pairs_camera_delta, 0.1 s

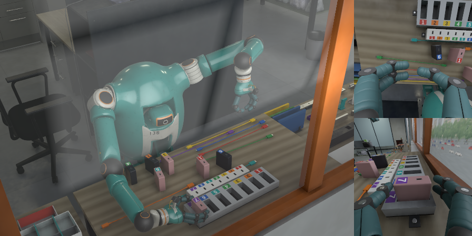R 80 340 1581, 84 -13 52, 51 47 -72, 84, tips 0 -51 145, 12 50 146, -12 50 146. L 300 -29 1804, 12 89 44, -85 32 -42, 14, tips 0 16 130, 12 -15 131, -12 -15 131. Base. Camera 1233, -4 -83 -55

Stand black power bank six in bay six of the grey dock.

R: position x=-1 y=-20 z=-13 grip=+1 thumb thumb_x=+0 thumb_y=+0 thumb_z=+0 index index_x=+0 index_y=+1 index_z=+0 middle middle_x=+0 middle_y=+1 middle_z=+0 | L: position x=+0 y=+0 z=+0 thumb thumb_x=+0 thumb_y=+0 thumb_z=+0 index index_x=+0 index_y=+1 index_z=+0 middle middle_x=+0 middle_y=+1 middle_z=+0 | base forward=+0 left=+0 turn_left=+0.0
